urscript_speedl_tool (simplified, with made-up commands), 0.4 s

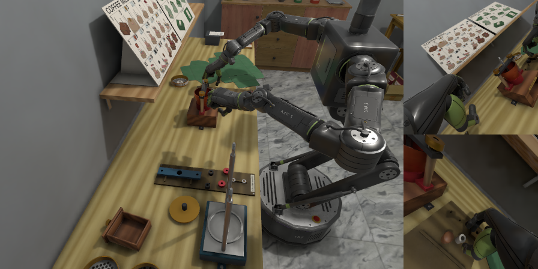R 58 688 1209, 0 100 0, -100 0 -1, 34, tips 15 22 124, 24 72 126, 6 71 125, -10 40 66, -22 39 59. L 48 542 766, -40 87 30, 70 50 -52, 12, tips 17 -27 106, 18 -66 108, 6 -44 74, -10 -40 66, -22 -39 60. Base. Camera 760, 0 66 75, 100 0 0

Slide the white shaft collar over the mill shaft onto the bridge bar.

right: speedl(in_tool([0.001, -0.003, 0.077, 0.00, 0.00, 0.00]), a=5)
right: rq_move(164)
right: set_thumb([0.000, 0.000, 0.000])
right: set_index([0.000, 0.000, 0.000])
right: set_middle([0.000, 0.000, 0.000])
right: set_ring([0.000, 0.000, 0.000])
right: set_little([0.000, 0.000, 0.000])
left: speedl(in_tool([0.000, 0.000, 0.000, 0.00, 0.00, 0.00]), a=5)
left: rq_move(221)
left: set_thumb([0.000, 0.000, 0.000])
left: set_index([0.000, 0.000, 0.000])
left: set_middle([0.000, 0.000, 0.000])
left: set_ring([0.000, 0.000, 0.000])
left: set_little([0.000, 0.000, 0.000])
set_base([0.000, 0.000, 0.000])
